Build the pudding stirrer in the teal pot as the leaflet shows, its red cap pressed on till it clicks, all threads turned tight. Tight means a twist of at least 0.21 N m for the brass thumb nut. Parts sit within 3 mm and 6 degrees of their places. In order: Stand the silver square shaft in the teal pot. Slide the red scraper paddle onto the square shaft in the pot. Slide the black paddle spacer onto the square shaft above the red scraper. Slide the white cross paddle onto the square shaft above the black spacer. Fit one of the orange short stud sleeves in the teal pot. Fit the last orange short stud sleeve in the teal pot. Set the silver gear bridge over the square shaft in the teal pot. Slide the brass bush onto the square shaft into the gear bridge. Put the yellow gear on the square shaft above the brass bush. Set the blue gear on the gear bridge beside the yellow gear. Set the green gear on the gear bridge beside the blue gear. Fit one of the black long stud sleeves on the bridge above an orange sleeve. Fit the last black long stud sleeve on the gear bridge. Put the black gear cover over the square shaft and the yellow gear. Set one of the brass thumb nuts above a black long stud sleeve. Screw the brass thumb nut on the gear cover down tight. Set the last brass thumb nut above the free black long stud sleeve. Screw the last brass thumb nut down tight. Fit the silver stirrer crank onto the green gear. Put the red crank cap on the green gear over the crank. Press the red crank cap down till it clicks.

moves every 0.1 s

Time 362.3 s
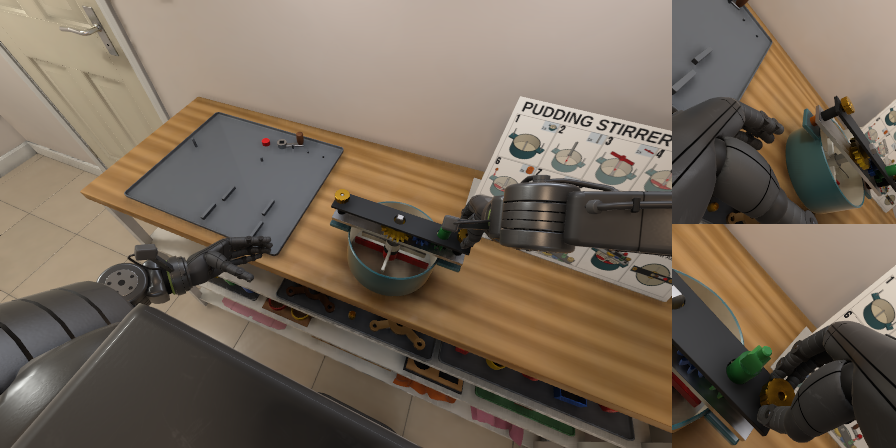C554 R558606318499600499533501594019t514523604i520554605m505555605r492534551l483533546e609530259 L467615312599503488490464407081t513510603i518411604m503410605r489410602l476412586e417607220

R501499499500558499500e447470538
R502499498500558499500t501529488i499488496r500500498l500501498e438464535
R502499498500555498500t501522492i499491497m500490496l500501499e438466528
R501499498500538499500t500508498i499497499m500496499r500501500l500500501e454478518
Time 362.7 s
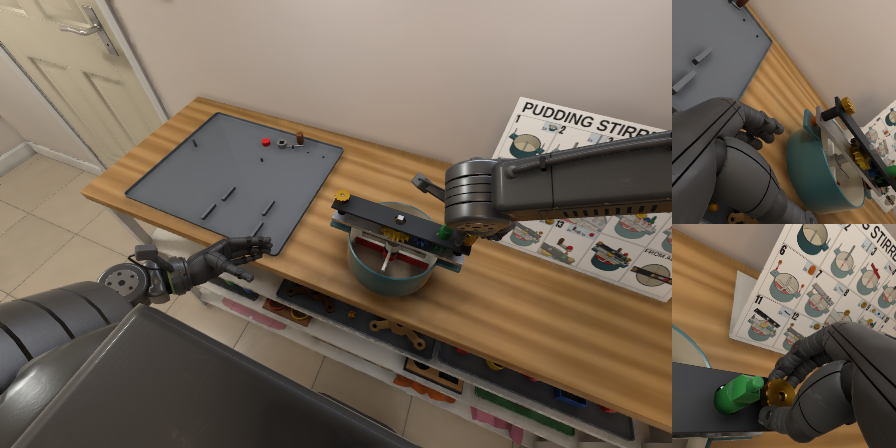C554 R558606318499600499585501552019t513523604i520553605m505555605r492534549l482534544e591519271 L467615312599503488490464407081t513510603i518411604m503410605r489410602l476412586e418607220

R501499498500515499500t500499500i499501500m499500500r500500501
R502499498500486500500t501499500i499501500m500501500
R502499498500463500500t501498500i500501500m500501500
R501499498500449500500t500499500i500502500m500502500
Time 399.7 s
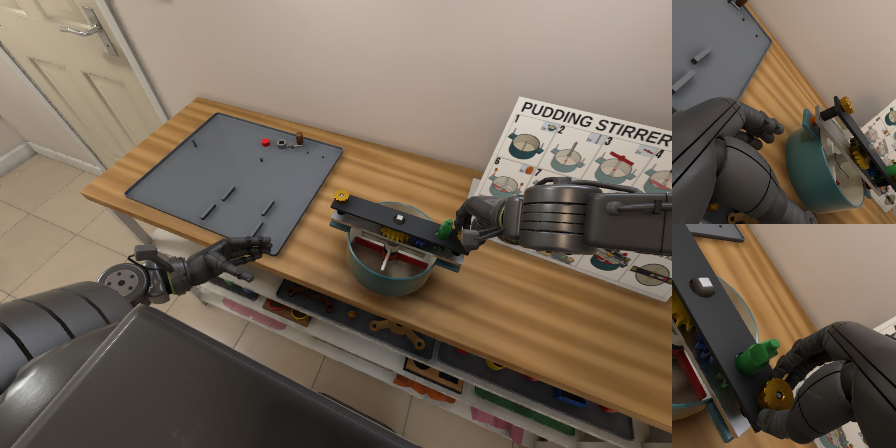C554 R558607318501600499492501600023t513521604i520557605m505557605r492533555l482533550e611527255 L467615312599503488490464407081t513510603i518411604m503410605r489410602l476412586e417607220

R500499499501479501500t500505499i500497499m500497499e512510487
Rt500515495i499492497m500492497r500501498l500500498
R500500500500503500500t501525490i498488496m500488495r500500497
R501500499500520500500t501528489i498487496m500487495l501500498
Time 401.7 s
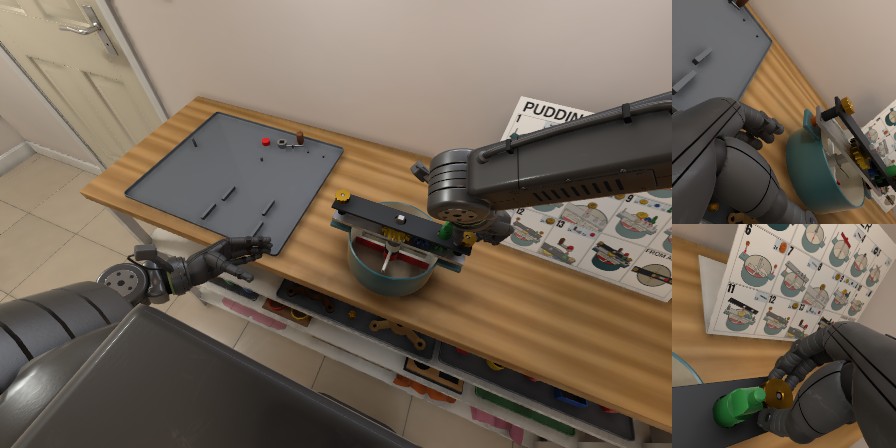C554 R559606318500600500592500538022t513521605i521555605m505556605r492534548l482534543e583515273 L467615311599503488490464407081t513510603i518411604m503410605r489410602l476412586e417606219

R501500498500461501500t499499500i500502500m500502500e526499485
R500500498500448500500t499499500i500502500m500503500e538503478
R500500498500443500500t499496499i500506500m500506500r500500501l500500501e551515472
R499500498500442501500t500495499i500506500r500500503l501498502e560529466
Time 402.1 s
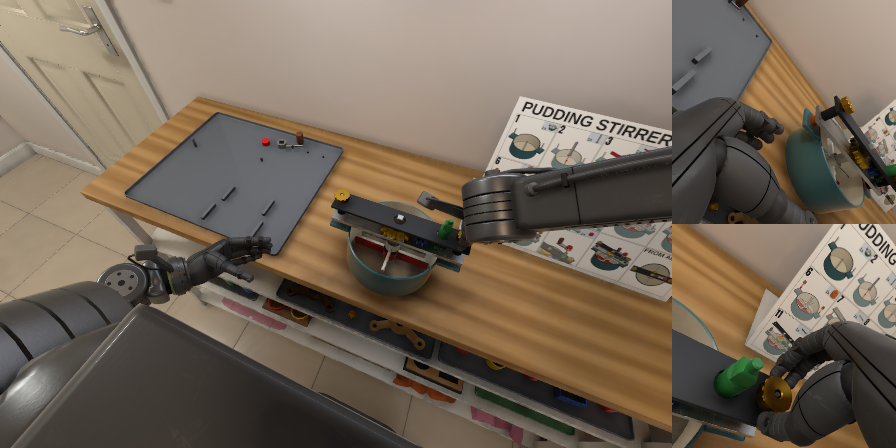C554 R559607318501600499556500583030t512518604i521560605m505561605r492534548l482534544e594516267 L467615312599503488490464407081t513510603i518411604m503410605r489410602l476412586e417607220

R499499499500442501500t500505500i499497500m500497500r500500508l500498507e561535461
R500499499501441501500t500505500i499496500l500499506e552533460
R500499499502444500500i499495500e538524465
R500498499502459500500t500504500m500495500e524515475
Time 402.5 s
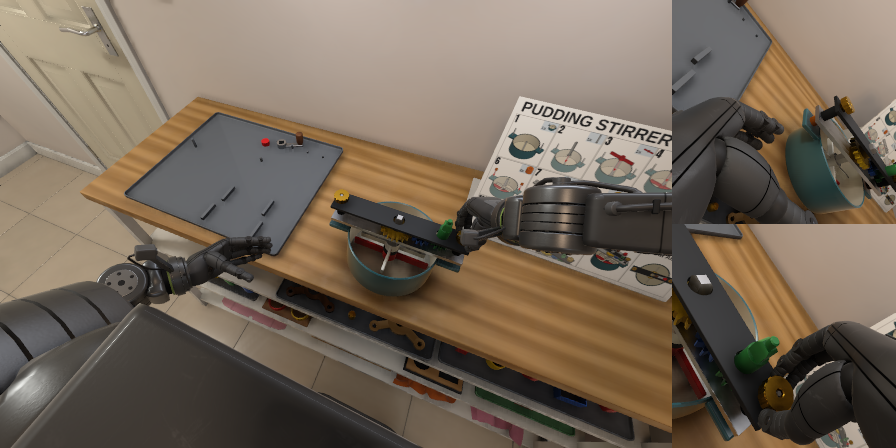C554 R558607318501600499494501600024t512521604i520558605m505557605r492534555l482533550e611526255 L467615312599503488490464407081t513510603i518411604m503410605r489410602l476412586e417607220

R499498499502477501500i500501500m500495500
R499498499501492501500t500499500i500499500m500499500
R499499499501502501500t501510497i499493498m500496498r500500499l500500499
R499499498500520500500t502521493i499487497m500491496r500500497l501500498
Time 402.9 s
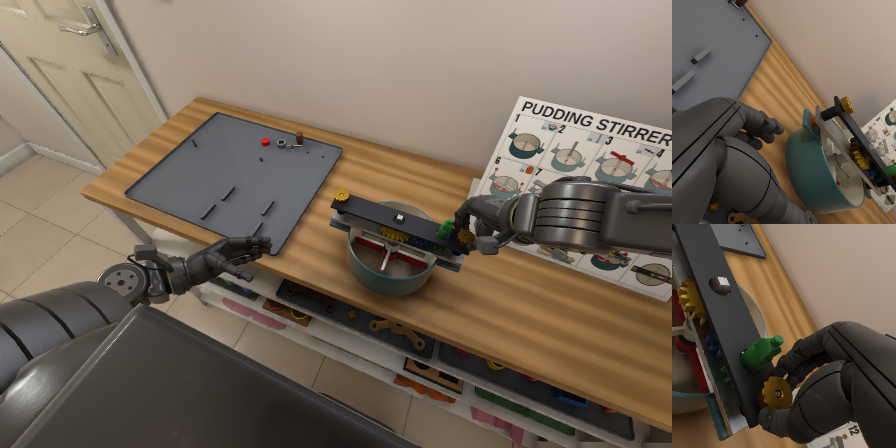C554 R558607318500600500489500599020t512523604i520557605m505555605r492534554l482533549e614529252 L467615312599503488490464407081t513510603i518411604m503410605r489410602l476412586e417607220

R499499498500538500500t503528489i498484495m500487494
R499499499500551500500r500500498l501500498e481505528
R499499499501556500500t505526489i497484495m499485494r500500498l501500498e471497535
R500499499501558499500t507526489r500500498e459483539
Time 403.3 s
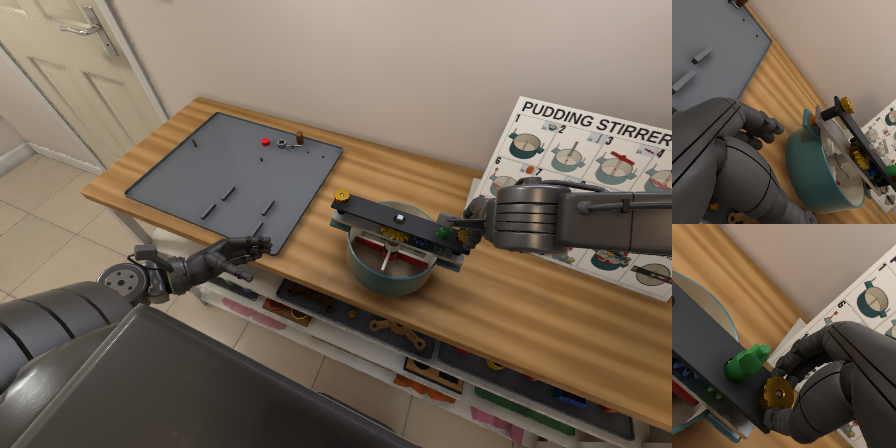C554 R558607318499600499541501591018t509525604i520555605m505555605r492534552l483533547e609530259 L467615312599503488490464407081t513510603i518411604m503410605r489410602l476412586e417607220

R500499499500558499500t508527489r500500498l500500498e447471539
R501499498500558499500e438464535
R501499498500555499500t509527489r500500498l500500498e437467529
R501498498500539499500
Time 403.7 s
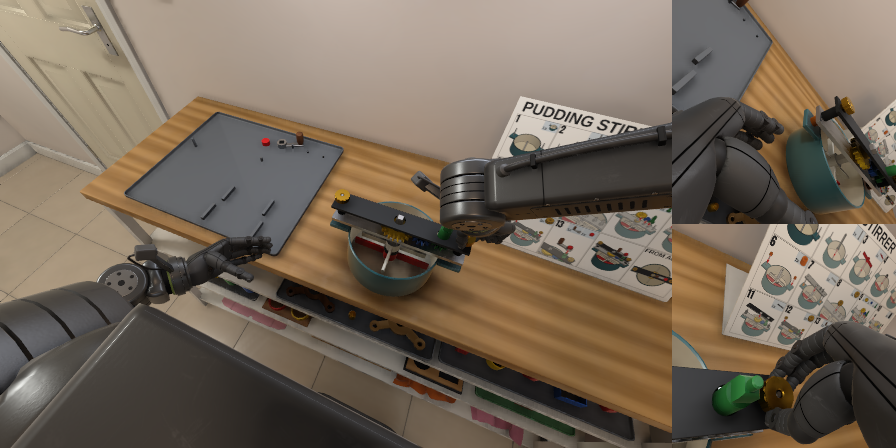C554 R559607318499600500589501546018t508525604i520555605m505554605r492534550l482533545e591520271 L467615312599503488490464407081t513510603i518411604m503410605r489410602l476412586e417607220

R501498498500521499500t511526489i498487495m500487494r500500498l500501498e476489509
hold
Rt512524490i498488496m499488494r499501499
Rl500501499
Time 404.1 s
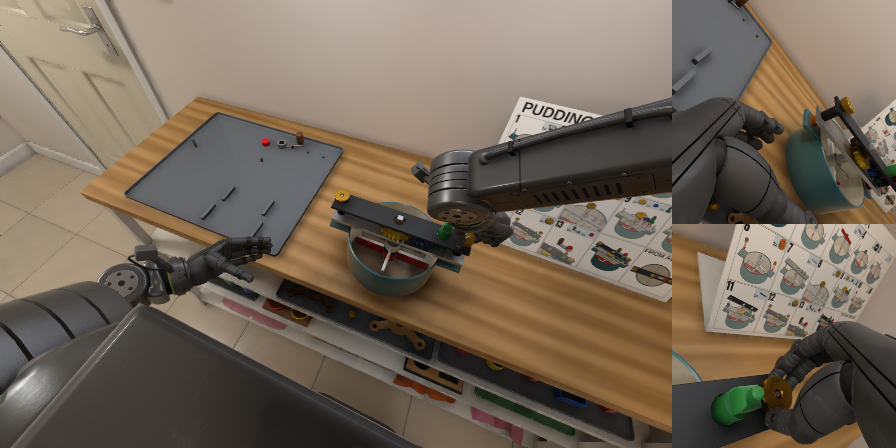C554 R559607318500600500593500536017t508524604i521555605m506554605r492534548l482534543e585517273 L467615311599503488490464407081t513510603i518411604m503410605r489410602l476412586e417607219

Rt510519494i498491497m499491496r500501499
R500499499500499500500t503507499i499497499m501497499r501500500
R501499499500498500500t499500500i500501500m501501500l500499501
R500499499500497500500t500499500i500501500m501501500r500499501
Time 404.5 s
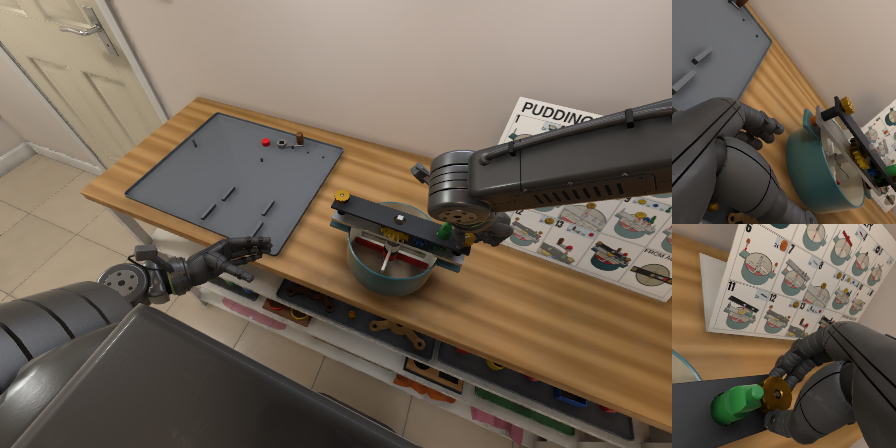C554 R559607318500600499593500538021t507523604i521556605m506555605r492535548l482534543e585517273 L467615312599503488490464407081t513510603i518411604m503410605r489410602l476412586e417607220

R500499499501493500500t500499500i500501500m500502500
R500499499500479500500t500498500i500502500m500502500
R501499499500464500500t501494500i500505500m500506500r500500501
R501499499500453500500t503493500i499506500m500506500r500500502l501499502
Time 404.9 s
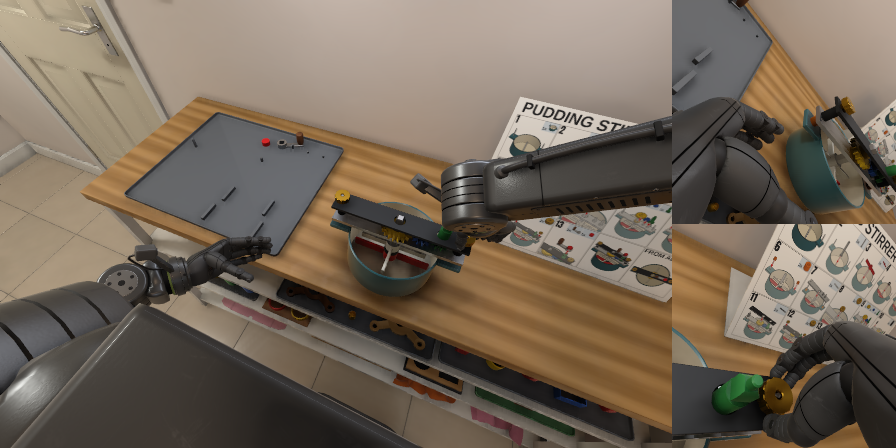C554 R559607318500600499579500562029t508519604i521560605m506560605r492534549l482533544e588516271 L467615312599503488490464407081t513510603i518411604m503410605r489410602l476412586e417607220

R500500498500449500500t505504500i499497500m499496500r500500507l501499506e543510474
R500500498500448501500i499495500m499495500e554527469
R500500498501450501500t503506500m499495500e555533466
R501499499501464501500t501501500i500499500m499500500
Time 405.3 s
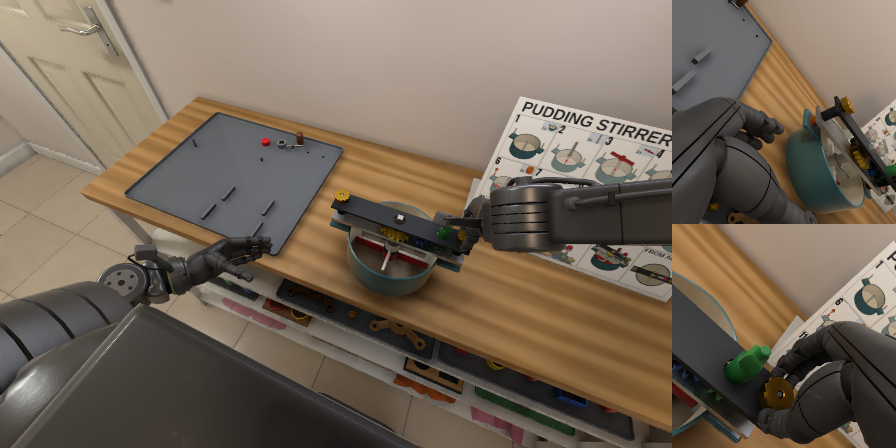C554 R558607318500600500525500597024t513521604i520558605m505557605r492534556l483532550e606524259 L467615312599503488490464407081t513510603i518411604m503410605r489410602l476412586e417607220

R501499499501480500500t500510498i499495499m500495498r499500499
R500499499500494500500t501521493i499490497m500490496r500500497l500500498
R499499499500503500500t502528489i498485495m500486494
R500499499500520500500t501519494i499489497m500491497r500500497l501500498
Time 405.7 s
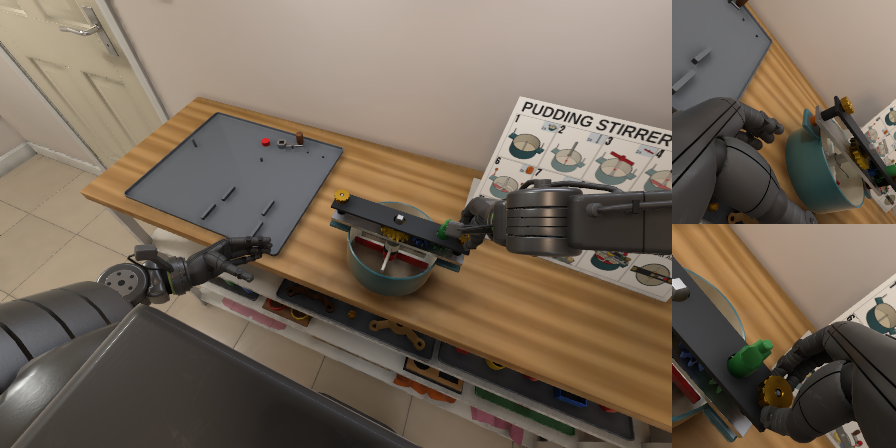C554 R559607318500600499522500597019t512524604i520556605m505555605r492534553l482532548e608524258 L467615312599503488490464407081t513510603i518411604m503410605r489410602l476412586e417607220

R500499499500537500500l501500498e480500522
R499499499500549500500t503517494i499491497m499492497r500500498e463489531
R500499499500554500500t505518494r500500498l500500498e448476533
R501499499501556499500t508521493i498491497m499490496r500500498l500500498e445476531
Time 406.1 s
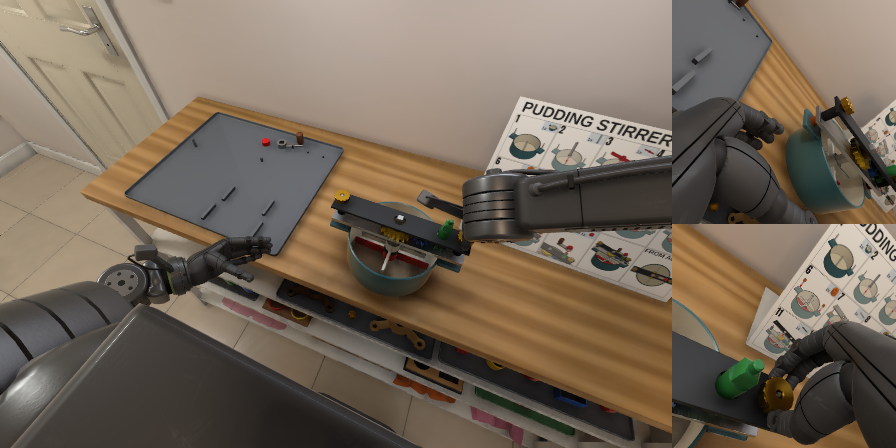C554 R559607318499600499571501571018t505525603i521555605m505555605r492534550l483533546e598521266 L467615312599503488490464407081t513510603i518411604m503410605r489410602l476412586e417607220

R501499498501553499500t511523491i497490497m499488495r500500498e447480525
R500499498500538499500t513526490i497487496m500489495r500501498l500501499
Rt514524490m500492497l500501499
Rt510525490i498485495m500490496
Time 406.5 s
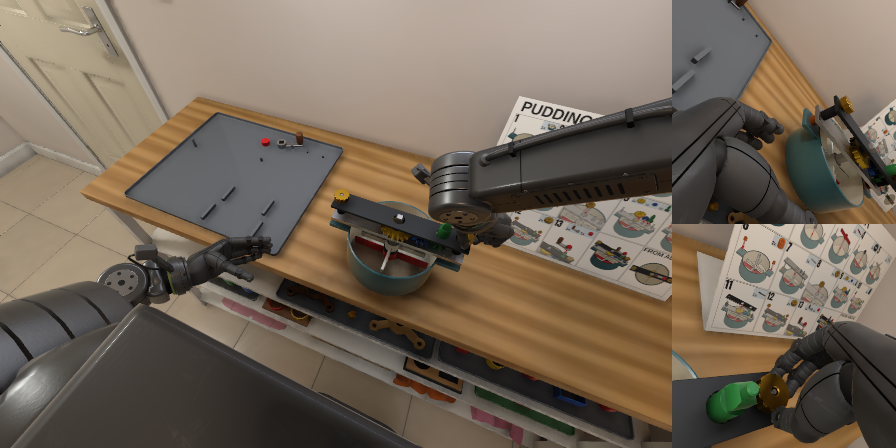C554 R559607317500600500593500536011t505529602i521555605m505550603r492534548l482533544e584517273 L467615312599503488490464407081t513510603i518411604m503410605r489410602l476412586e417607220

R499498502500501500500m500490496r499501499l500501499
hold
Rt511519493i496486496m500492497
R498498502500498500500t511511497i497491498m500497499r500500501l500500501
R498498502500497500500t508496501i499501500m501507501l501499504
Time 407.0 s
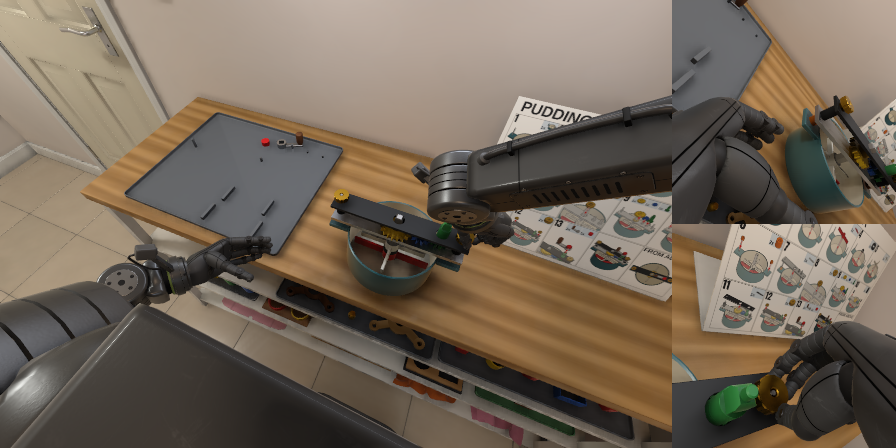C554 R559607317501600500593500536008t503532602i521555605m505549604r491535548l482534544e584517274 L467615312599503488490464407081t513510603i518411604m503410605r489410602l476412586e417607220

R498499502500496501500t506486502i500508500m501514501r500499505l500499504
R498499502500492501500t507485502i500508500m501514501e502496497
R499499502500478501500t510486502i499507500m500509501
R500500499500463500500t506493501i499503500m500503501r500500502l500500501e523497485
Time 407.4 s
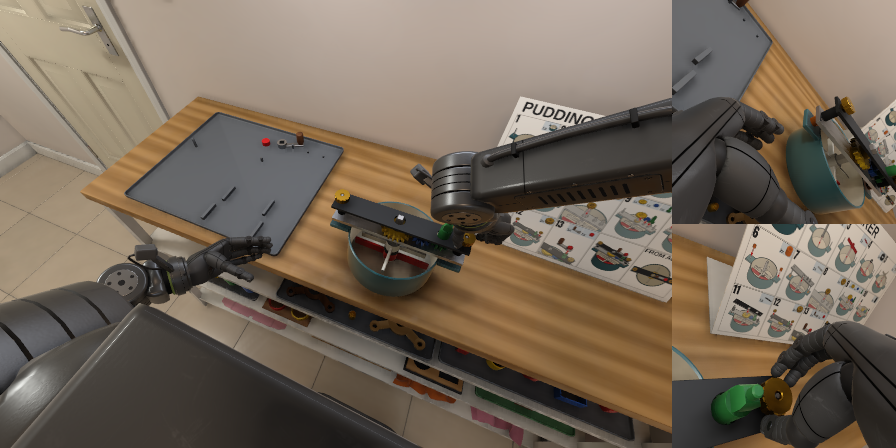C554 R559607318500600499586500550036t512515604i521563605m505564605r491534553l482533548e587515270 L467615312599503488490464407081t513510603i518411604m503410605r489410602l476412586e417607219

R501499498500453500500t503499501i499500500l500500501e536503479
R501499497500449500500t500506500i500497500m500497500r500500503l501500502e549515473
R500500498500448501500t500512500i500491500m500492500r500500502e557529468
R500500499501450501500t500504500i500496500m500496500e554533466
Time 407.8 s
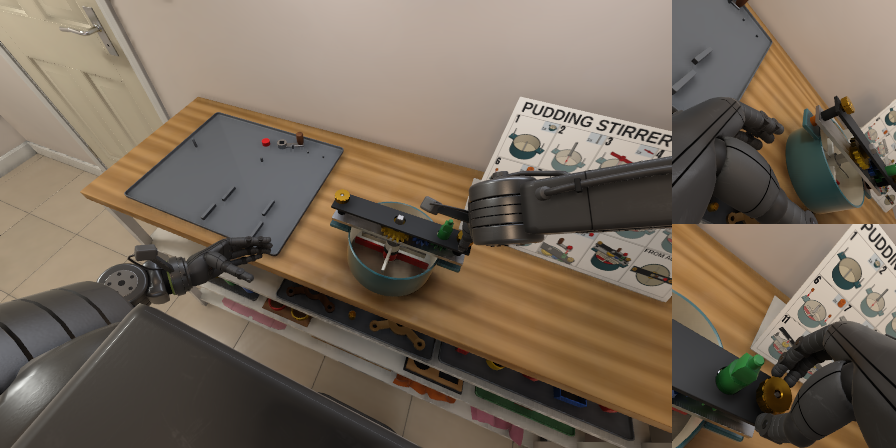C554 R558607318500600499550501587028t513519604i520560605m505560606r491534555l482533549e599519264 L467615312599503488490464407081t513510603i518411604m503410605r489410602l476412586e417607220

R501499499501464501500t500508498i499496499m500495498r500500499
R501499499501480500500t501518495i499492498m500492497r500500497l500500498
Rt502527490i498487496m499488495
R499499500501502500500t502526490i498486496m499489496
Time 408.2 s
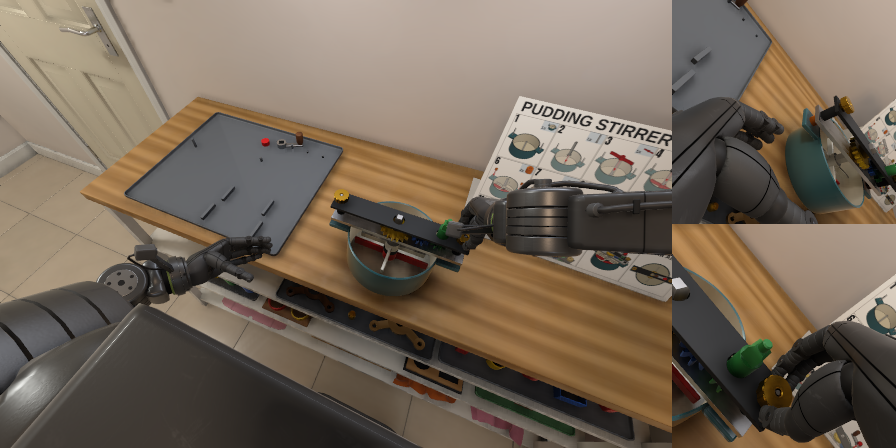C554 R558607318501600500519500598019t513524604i520557605m505555604r492534553l482533548e608525258 L467615312599503488490464407081t513510603i518411604m503410605r489410602l476412586e417607220

R500499500501520500500t503526489i498484495m499488496r500500498l501500498
R500499500500537500500t503526489r500500498e479499523
R500499499500550500500i498485495r500500498l501500498e463488531
R500499499500554500500t506527489r500500498l500500498e448474533
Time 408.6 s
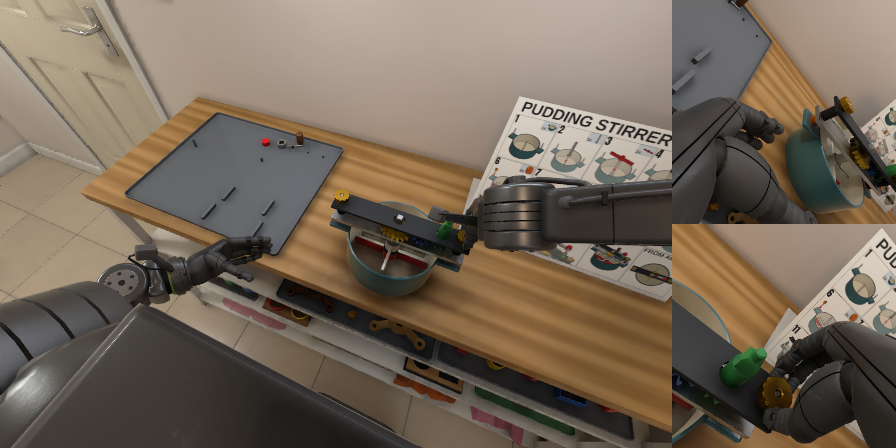C554 R558607318500600499551501586018t508525604i521555605m504555605r492534551l483533546e603524264 L467615312599503488490464407081t513510603i518411604m503410605r489410602l476412586e417607220

R501499499500556499500e444475531
R502499498500553499500t512527489i498488496m500487495r500500498l500500498e447481526
R501499498500538499500t515527489r500501498e464488516
Rt517526489m501490495l500501499
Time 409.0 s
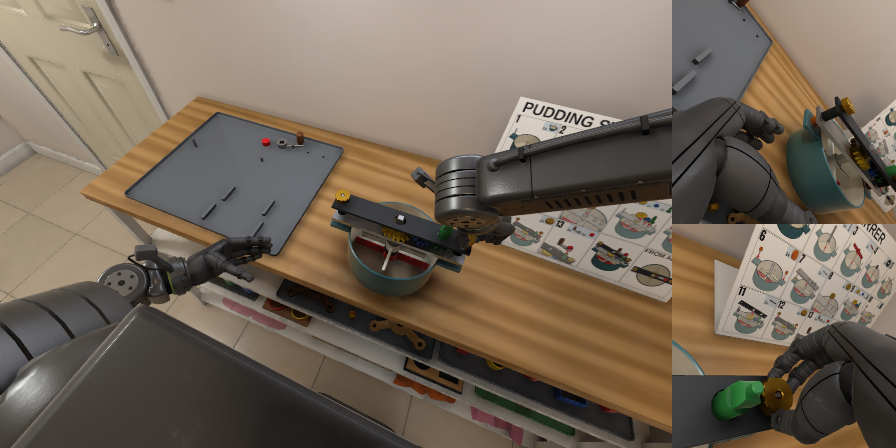C554 R559607317500600500592500539014t504527603i521555605m504552604r492534548l482533544e584516273 L467615312599503488490464407081t513510603i518411604m503410605r489410602l476412586e417607220

Rt517523490m500492496r500501499
Rt516521492m500495498r500501499
R499499501500500500500t516520492m500496498l500501499
Ri496488496
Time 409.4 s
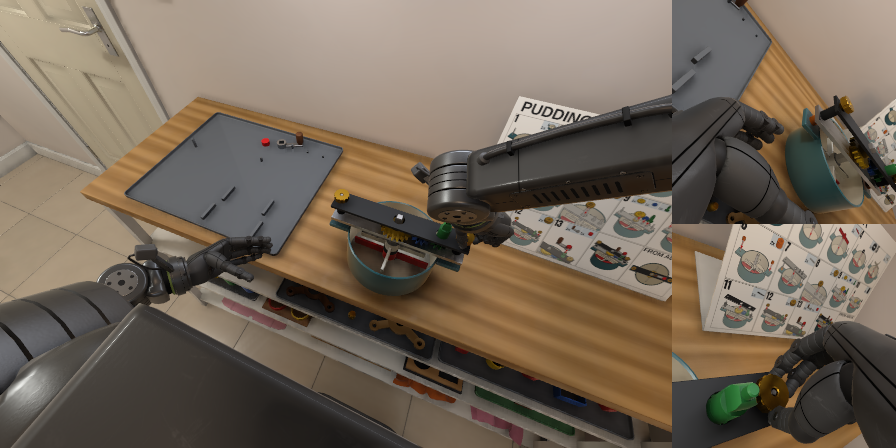C554 R559607317500600500593500536014t507527603i521555605m505551603r492535547l482535543e584516274 L467615312599503488490464407081t513510603i518411604m503410605r489410602l476412586e417607220

Rt516520493m500497499r499501499
R499499502t511515495i498491497m500497499r500501500
R499499502501497500500t504505499i501497499m500499500r500500501
R499499502501493500500t500499500i501500500m500501500r500499500
R499499502500487500500i501501500m500501500
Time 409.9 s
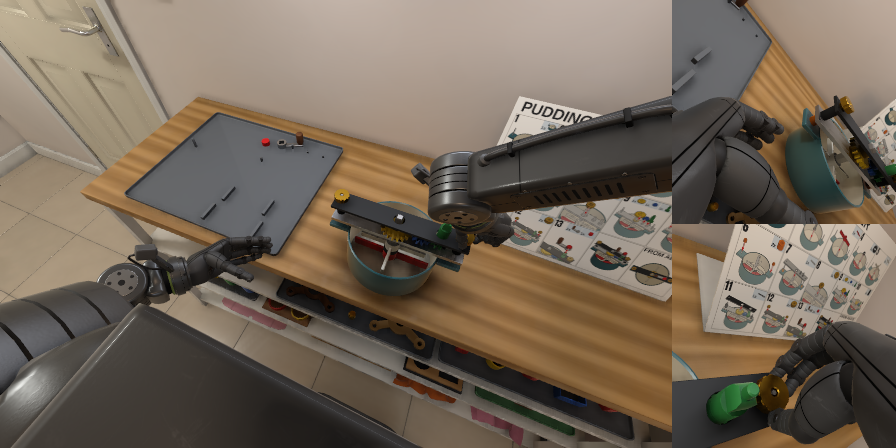C554 R559607318501600500592499538017t505525603i521556605m505552604r492536548l482535542e584516273 L467615312599503488490464407081t513510603i518411604m503410605r489410602l476412586e417607220

R498499501500481501500t501499500i501502500m500502500
R499499500500477501500t502499500i501502500m500502500
R499499499500476501500t503494500i500505500m500506500r500500501l500500501
R499499499500476500500t506487500i499510500m500514500r500500503l500499503
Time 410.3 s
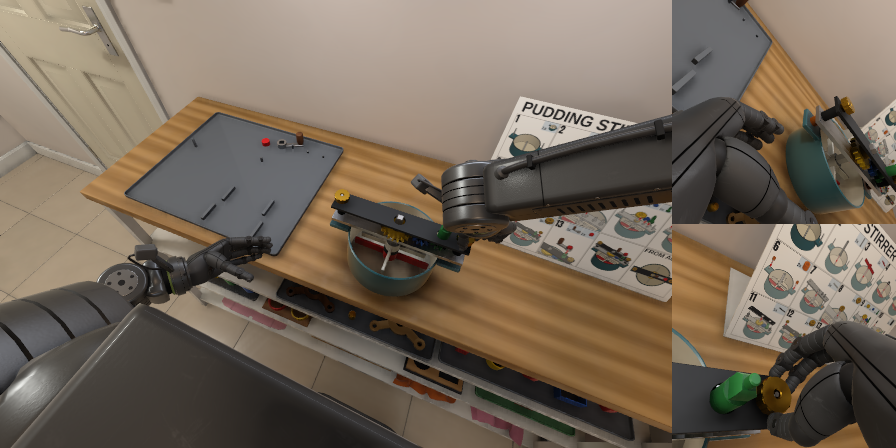C554 R559607318500600500581500559023t506522603i522559605m505556604r492535547l482535543e588515270 L467615312599503488490464407081t513510603i518411604m503410605r489410602l476412586e417607220

R499497499500478500500t507488501i499508501m500515501r500499503l501498505
R500487499500484500500t504494501i499504500m500507501r500499505l500499503
R501475499
R501464499m500498500r500500503l500500501
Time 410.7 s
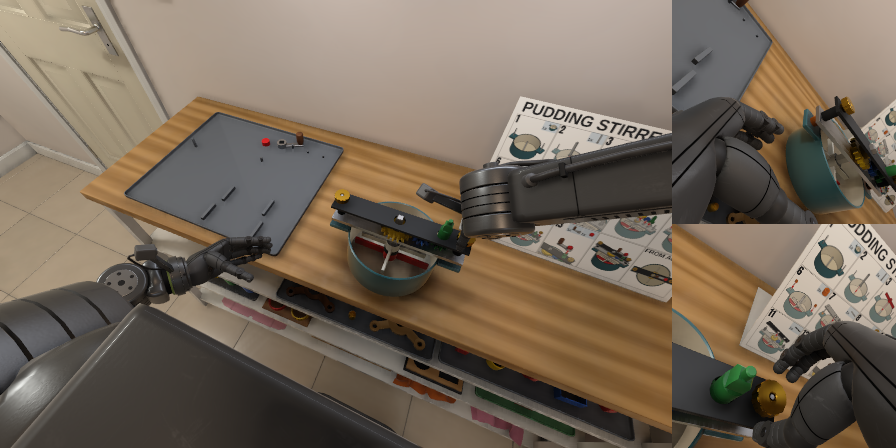C554 R558603318500600500567500574044t512511604i520566605m505568605r492534553l481534547e592512266 L467615312599503488490464407081t513510603i518411604m503410605r489410602l476412586e417607220

R500460498t501501500
R500470498r500500502l500500501
Rl500500501
R500495499l500500501
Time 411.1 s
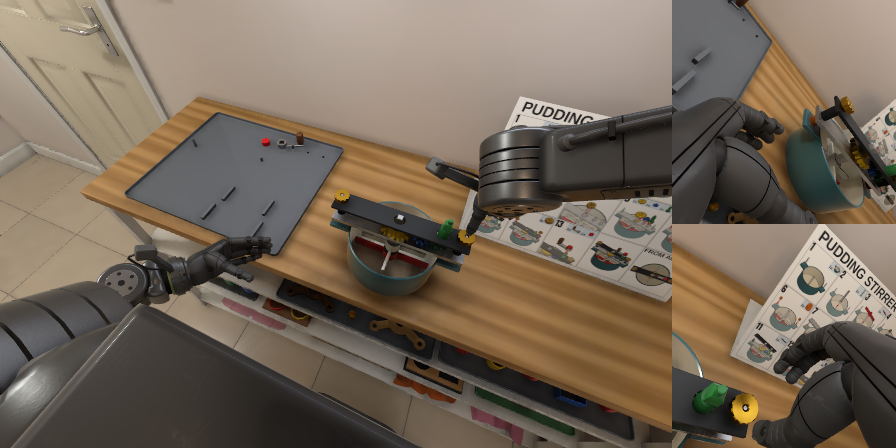C554 R559592318500600500567500574042t513512604i520566605m505567605r492534555l481533548e593507261 L467615312599503488490464407081t513510603i518411604m503410605r489410602l476412586e417607220

Rl501499502
hold
hold
B500504500
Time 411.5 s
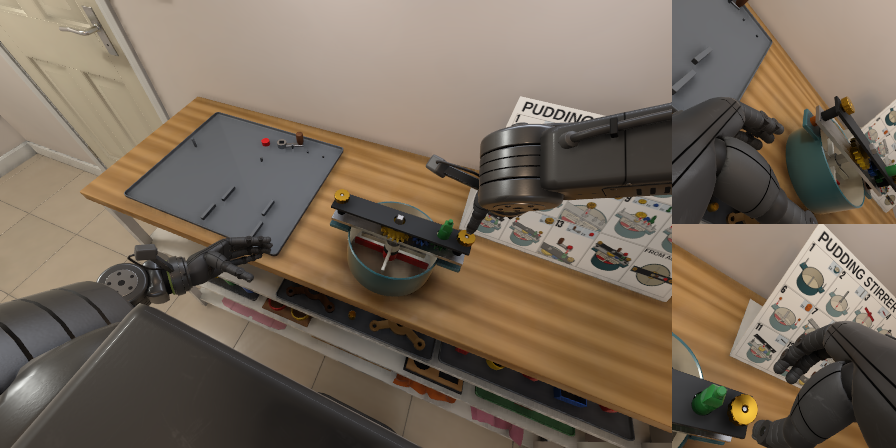C554 R558592318500600500567500574042t513512604i520566605m505567605r492534555l482532550e593507261 L467615312599503488490464407081t513510603i518411604m503410605r489410602l476412586e417607220

B501510500
B502518501
B503526501
B503534501
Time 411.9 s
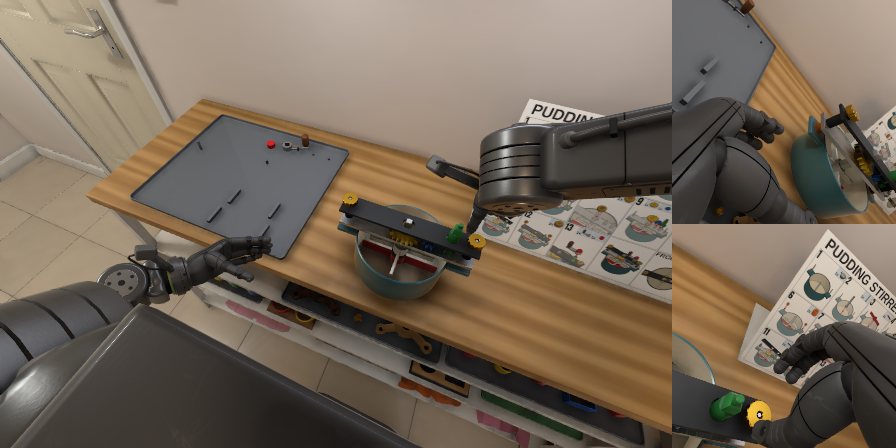C554 R558592318500600500567500574042t513512604i520566605m505567605r492534555l482532550e592507262 L466615312599504488490464407081t513510603i518411604m503410605r489410602l476412586e416607220

B504540501
B504546501
B505551501
B505556502
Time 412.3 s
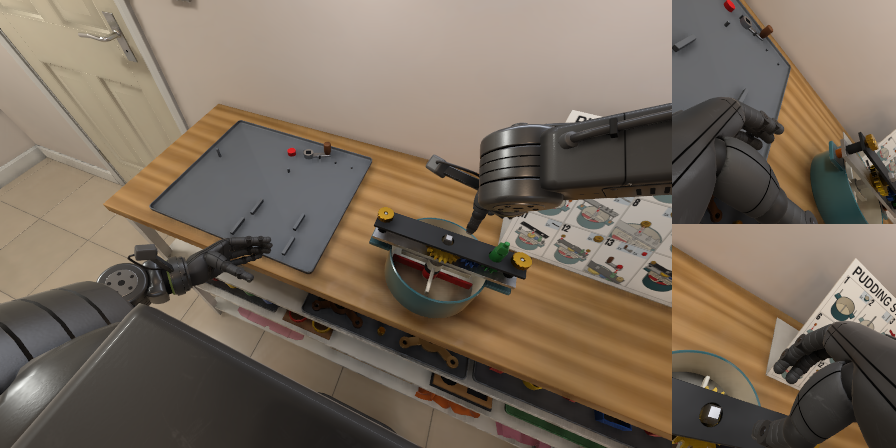C554 R558592318500600500567500574042t513512604i520566605m505567605r492534555l482532550e592507261 L467615312599503488490464407081t513510603i518411604m503410605r489410602l476412586e417607220

B506560502
B506564502
B506566502
B506568502
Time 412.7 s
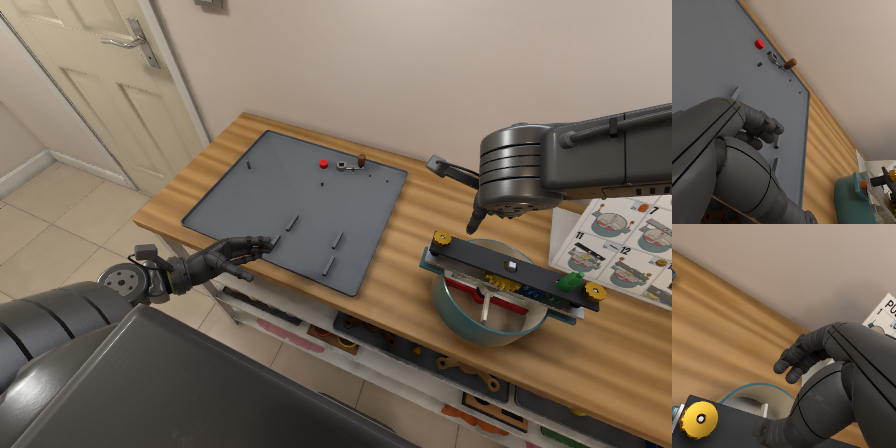C554 R558592318500600500567500574042t513512604i520566605m505567605r492534555l482532550e593507261 L467615312599503488490464407081t513510603i518411604m503410605r489410602l476412586e417607220

B506568502
B507568502
B506567502
B506565502
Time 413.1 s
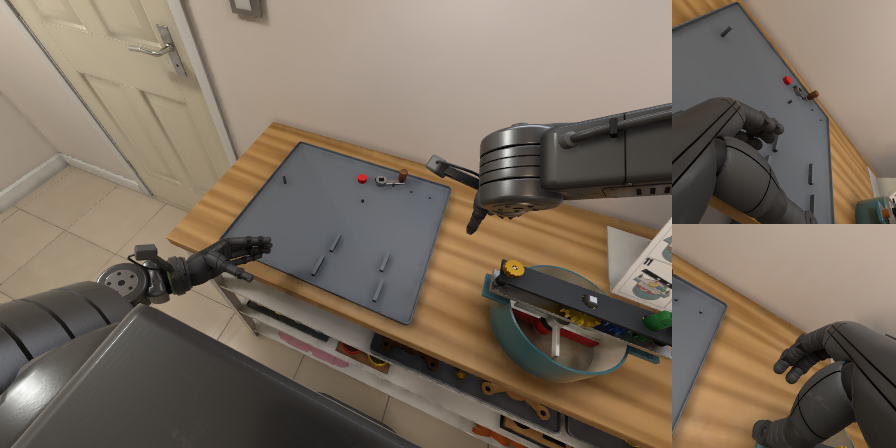C554 R559592318500600500567500574042t513512604i520566605m505567605r492534555l482532550e593507261 L467615312599503488490464407081t513510603i518411604m503410605r489410602l476412586e417607220

B506562502
B506558502
B505554501
B504548501
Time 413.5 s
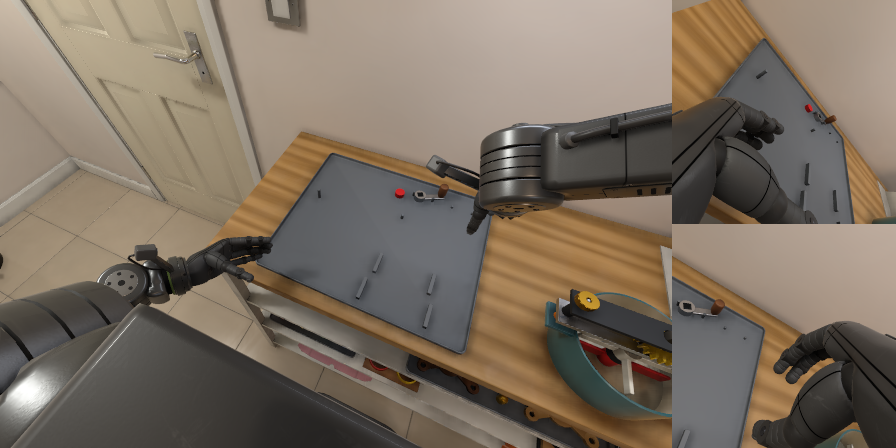C554 R559592318500600500567500574042t513512604i520566605m505567605r492534555l482532550e594507260 L467615311599503488490464407081t513510603i518411604m503410605r489410602l476412586e418606219

B504542501
B504536501
B503530501
B502522501
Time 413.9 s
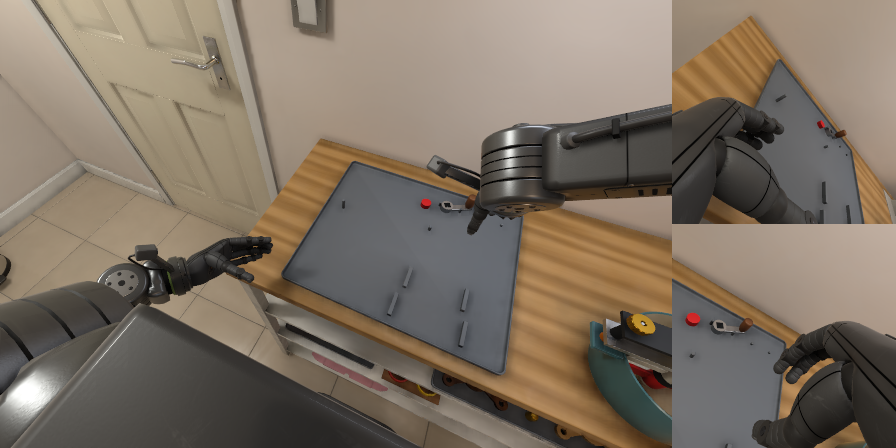C554 R559592318500600500567500574042t513512604i520566605m505567605r492534555l482532550e594507260 L467615311599503488490464407081t513510603i518411604m503410605r489410602l476412586e418606219

B501514500
B501506500
hold
hold
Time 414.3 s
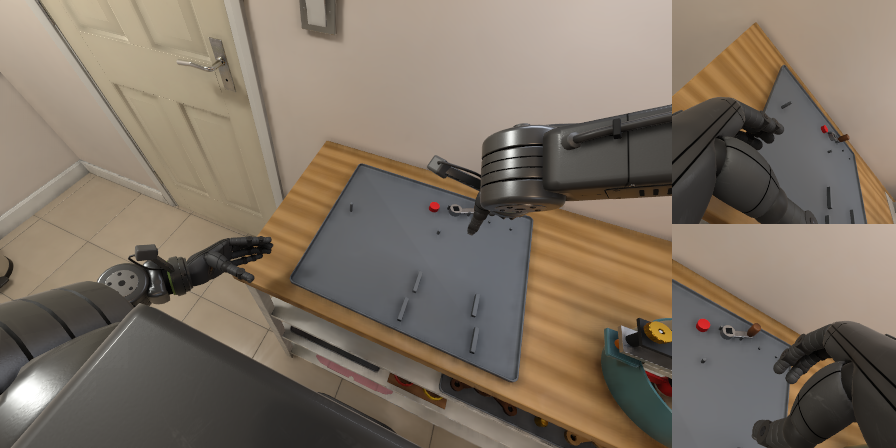C554 R559592317500600500567500574042t513512604i520566605m505567605r492534555l482532550e594507260 L467615311599503488490464407081t513510603i518411604m503410605r489410602l476412586e418606219

hold
hold
R502499510499501499500
R508499522499501498500
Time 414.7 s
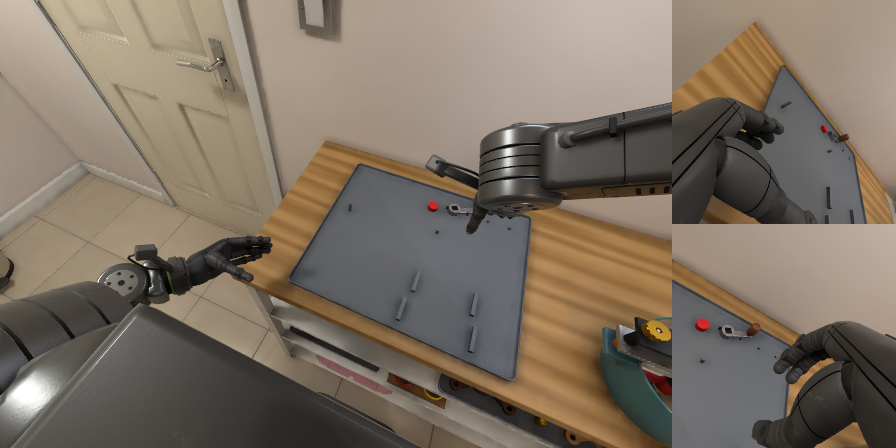C554 R559592318500600499567500574042t513512604i520566605m505567605r492534555l482532550e593507261 L467615312599503488490464407081t513510603i518411604m503410605r489410602l476412586e417607220

R515500538498502498500
R518503547498502497500e489515519
R518514551498502497500e491528525
R517526549e495541528
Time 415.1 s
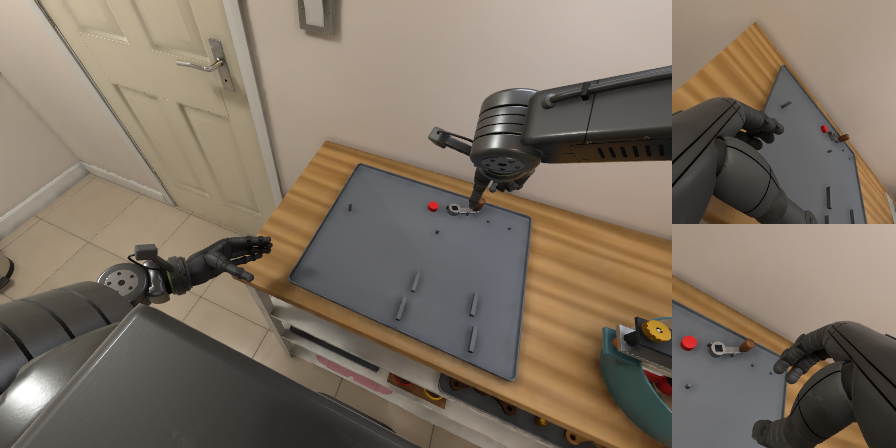C554 R564594333503600496569501573042t513512604i520566605m505567605r492534555l482532550e590513267 L467615312599503488490464407081t513510603i518411604m503410605r489410602l476412586e417607220

R516537544499501498500e500553527
R515544540499501498500e496556526
R515547538e494559523
R515548538500501498500e486557522
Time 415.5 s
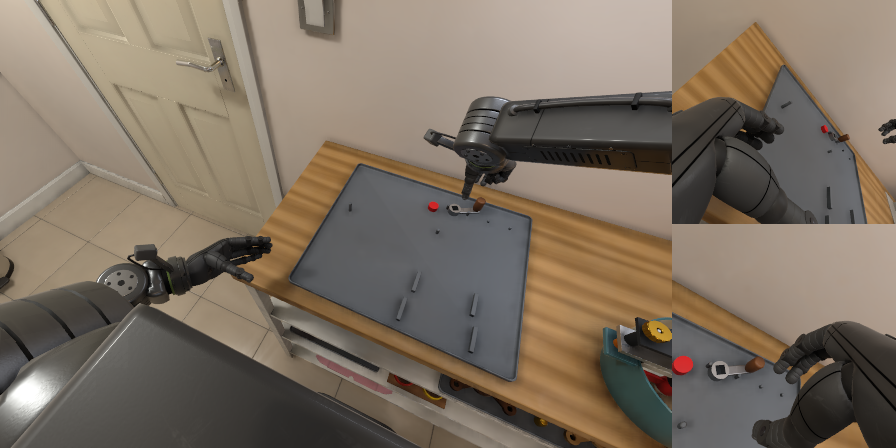C554 R569607348505600493570501572042t513512604i520566605m505567605r492534555l482532550e589531276 L467615312599503488490464407081t513510603i518411604m503410605r489410602l476412586e417606220

R515547539500502498500e480559520
R513546537e474558517 Le500500501
R510544527500501498500
R506540515
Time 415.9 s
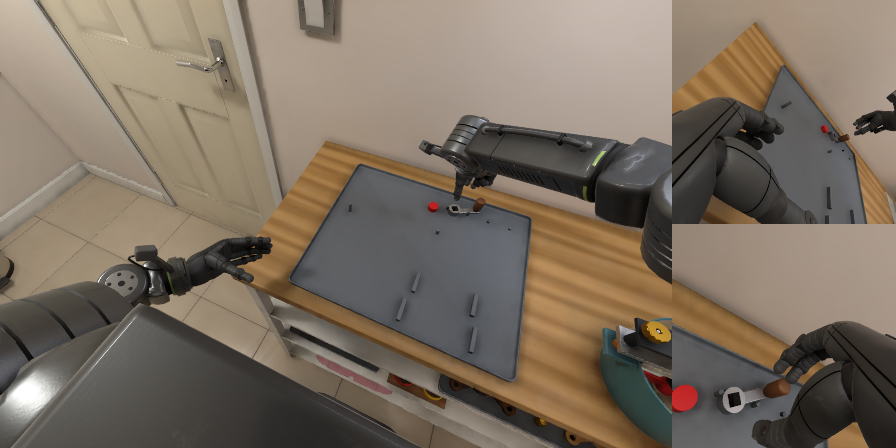C554 R574624361507599492571501570042t513512604i520566605m505567605r492534555l482532550e581551282 L467615311599503488490464407081t513510603i518411604m503410605r489410602l476412586e417606219

R503526505
R501513501
hold
hold
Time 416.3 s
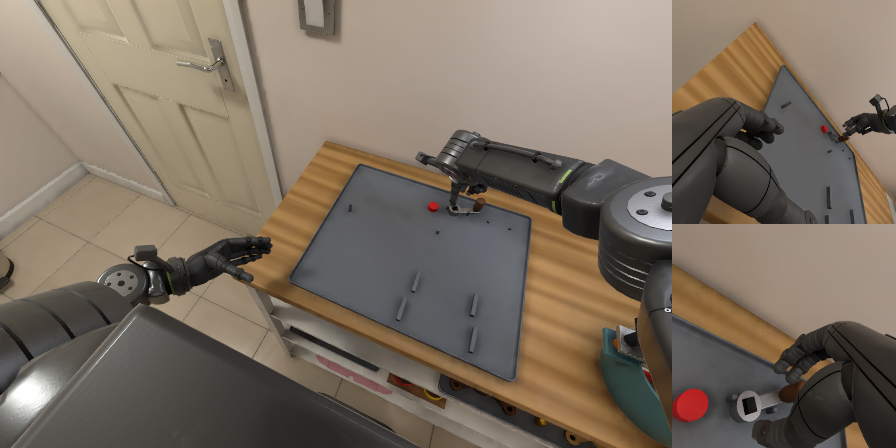C554 R574631363508599492571500570042t513512604i520566605m505567605r492534555l482532550e578557283 L467615311599503488490464407081t513510603i518411604m503410605r489410602l476412586e417606219

hold
R501506498501499500500
R502512497501498501500
R502519497e502518496
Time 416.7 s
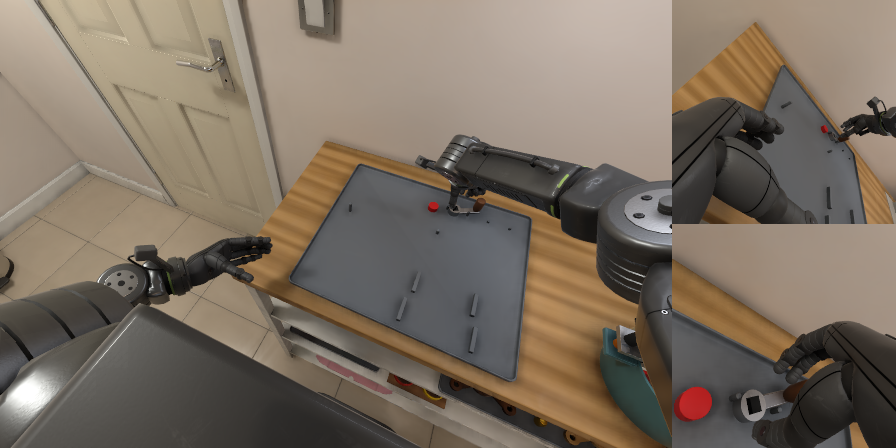C554 R575634363507599493570500572042t513512604i520566605m505567605r492534555l482532550e578559283 L467615311599503488490464407081t513510603i518411604m503410605r489410602l476412586e417607219

R501521497501499501500e501523496
R501520498
R501517498
R500511499
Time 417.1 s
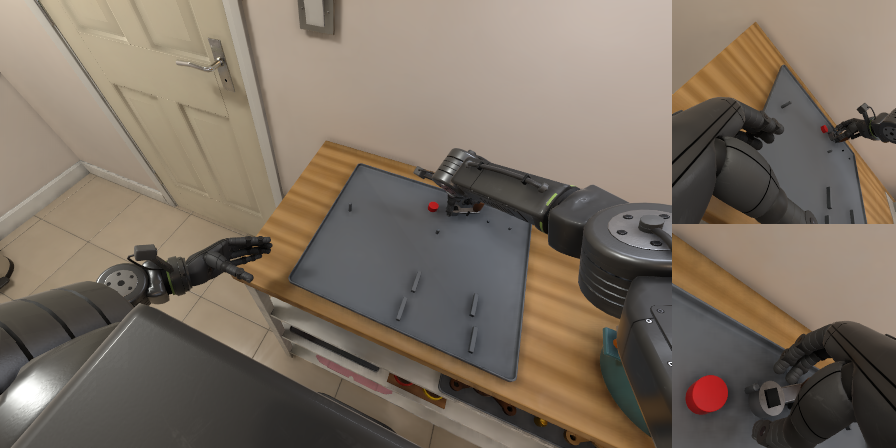C554 R575640362507600493570500572042t513512604i520566605m505567605r492534555l482532550e578564282 L467615311599503488490464407081t513510603i518411604m503410605r489410602l476412586e417606219

R500506499
R501502499
hold
hold
Rt500503500i500497500m500498500
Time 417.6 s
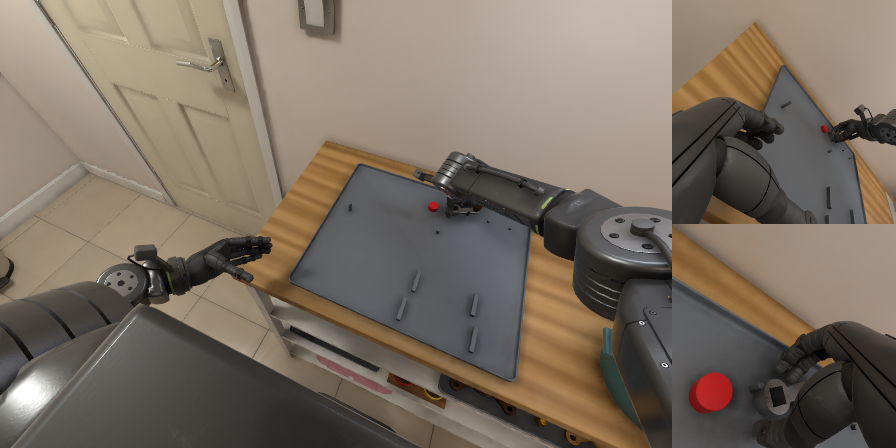C554 R575641362507600494570500572042t513512604i520566605m505567605r492534555l482532550e577566282 L467615311599503488490464407081t513510603i518411604m503410605r489410602l476412586e417606219

Rt500505500i500495500m500496500
Rt500505500i500495500m500496500
Rt500504500i500495500m500496500
Rt500504500i500495500m500501500
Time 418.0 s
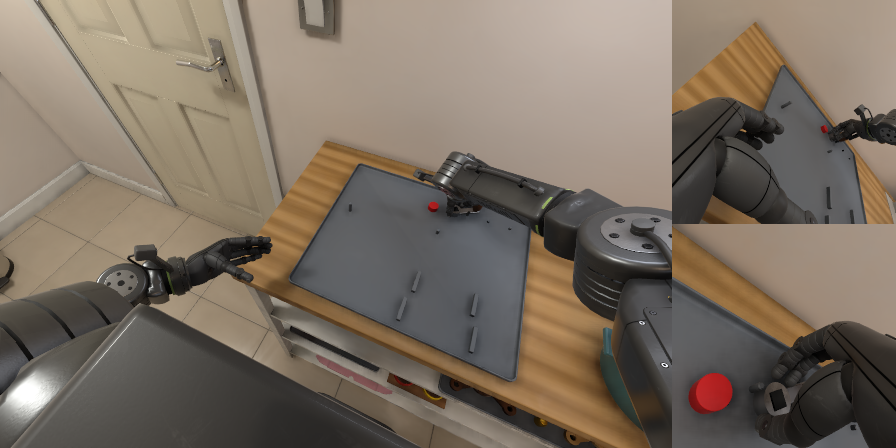C554 R575641362507600494570500572032t513517604i520560605m505563605r492534555l482532550e577566282 L467615311599503488490464407081t513510603i518411604m503410605r489410602l476412586e417606219

R500499498t500504500i500495500
Rt500499500i500495500
Ri500495500
Ri500495500
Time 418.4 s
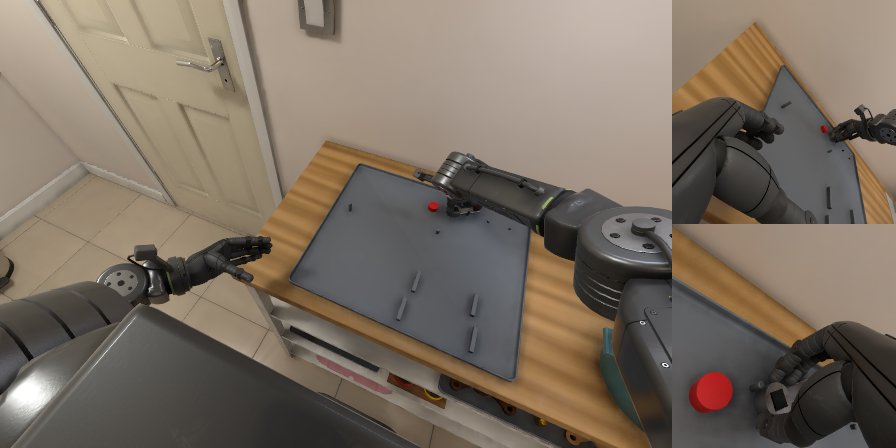C554 R575641362507600494570500572030t513517604i520554605m505565605r492534555l482532550e577566282 L467615311599503488490464407081t513510603i518411604m503410605r489410602l476412586e417606219

Ri499495500
Ri499495500
Rt500504500i499498500m500499500
Rt501511498i499497498m500496499r500500498l500501499
